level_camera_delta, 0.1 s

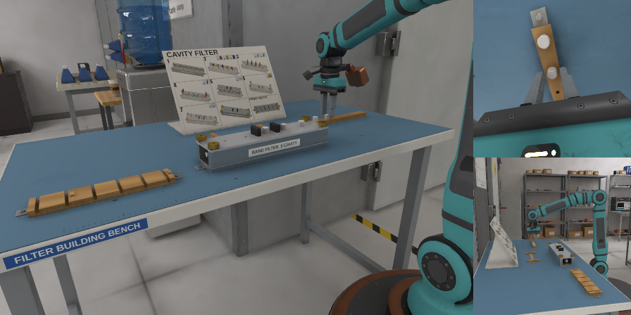R 314 254 1091, 1 100 0, -48 0 88, 29. Camera 295, -1 36 93, 100 4 0

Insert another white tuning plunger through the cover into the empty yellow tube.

R501507501
